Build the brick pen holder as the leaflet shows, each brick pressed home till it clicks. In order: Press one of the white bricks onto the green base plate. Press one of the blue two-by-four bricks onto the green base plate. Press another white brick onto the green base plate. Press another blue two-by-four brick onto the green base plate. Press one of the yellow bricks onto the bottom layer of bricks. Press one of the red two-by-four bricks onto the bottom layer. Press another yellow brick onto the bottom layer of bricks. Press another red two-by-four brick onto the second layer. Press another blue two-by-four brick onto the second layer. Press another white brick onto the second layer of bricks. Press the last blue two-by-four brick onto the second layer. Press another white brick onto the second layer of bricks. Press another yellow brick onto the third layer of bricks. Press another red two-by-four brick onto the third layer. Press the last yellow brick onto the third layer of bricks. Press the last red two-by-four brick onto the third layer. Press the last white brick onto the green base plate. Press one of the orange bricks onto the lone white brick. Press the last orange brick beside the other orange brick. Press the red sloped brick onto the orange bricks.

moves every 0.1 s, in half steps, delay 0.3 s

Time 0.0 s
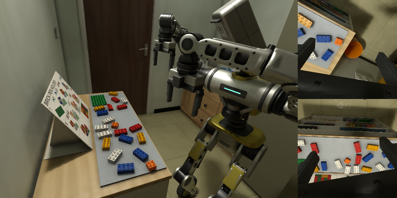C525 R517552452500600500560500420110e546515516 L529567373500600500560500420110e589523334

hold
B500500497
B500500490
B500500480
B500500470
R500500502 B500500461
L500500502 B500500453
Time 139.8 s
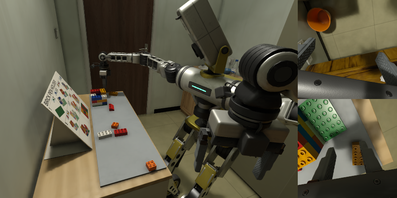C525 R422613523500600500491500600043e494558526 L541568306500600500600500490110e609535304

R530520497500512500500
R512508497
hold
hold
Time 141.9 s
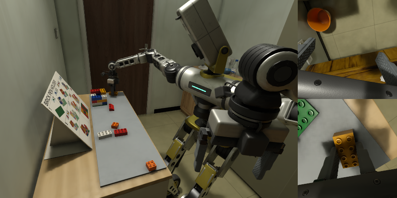C525 R436628529500600500513500599030e505553531 L541567306500600500600500490110e609536304

R485440471500534500500
R480446460500534500500
R475454452500532500500
R470464447500532500500
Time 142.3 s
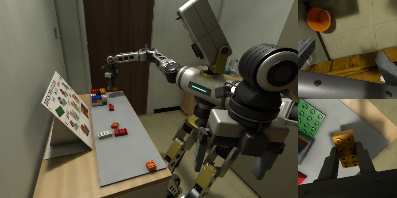C525 R434616526500600500535500594030e506551531 L541567306500600500600500490110e609535304

R468472445500534500500
R468478441500534500500
R467484439500534500500
R467488439500534500500
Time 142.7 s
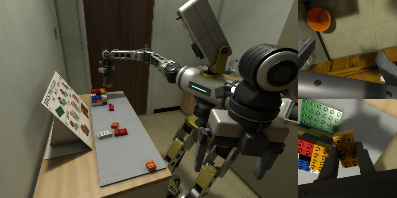C525 R428606515500600500557500582030e500553529 L541567306500600500600500490110e609535304

R465492437500534500500
R465498437500534500500
R465504437500534500500
R470510445500530500500
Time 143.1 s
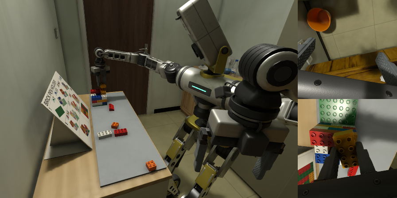C525 R421602501500600500577500564030e490559523 L541567306500600500600500490110e609535304

R477514456500524500500e475512472
R485516471500516502500e484502484
R493514489
R498510498
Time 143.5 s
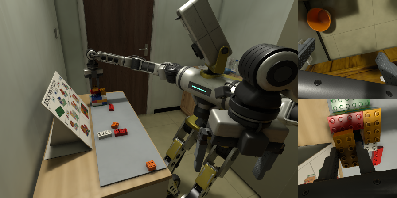C525 R414604489501600500590500544030e480565514 L541567306500600500600500490110e609535304

R502506502
hold
R500500500
hold
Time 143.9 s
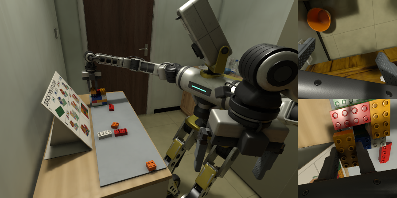C525 R412606486500600500592500539030e479565512 L541567306500600500600500490110e609535304

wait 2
R500512502
R500524502
R500524502
R498518502
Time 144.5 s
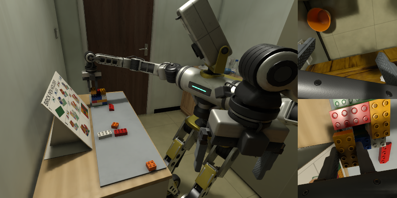C525 R412607486500600500592500540030e479565512 L541567306500600500600500490110e609535304

R498514502
R500512500
R500514500
R500518500
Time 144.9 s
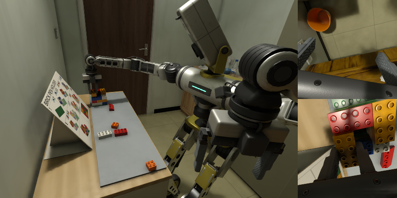C525 R412611487500600500592500540030e479566513 L541567306500600500600500490110e609535304

R500526500500500498500
R500532500
R500522500
R500506500
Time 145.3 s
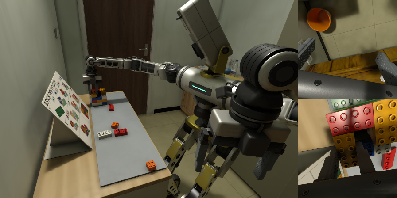C525 R412613487499600500592501539030e480566513 L542567306500600500600500490110e609535304

R500504500
hold
hold
hold
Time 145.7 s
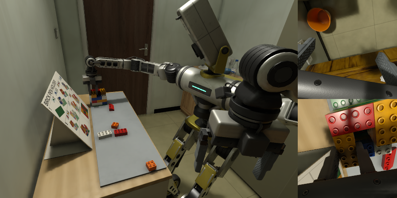C525 R412613487500600500592501539030e479566513 L541568306500600500600500490110e609536304

R500504500500500498510
hold
hold
R500500500500500500500
R502496500500500500503
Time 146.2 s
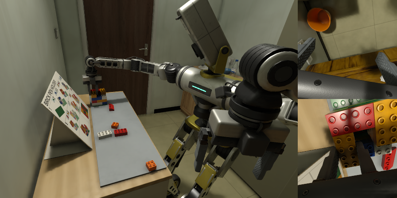C525 R412613487500600500592500539040e479566513 L541567306500600500600500490110e609535304

R500484500
R502468498
R507458489500492500500
R516456478500482500500
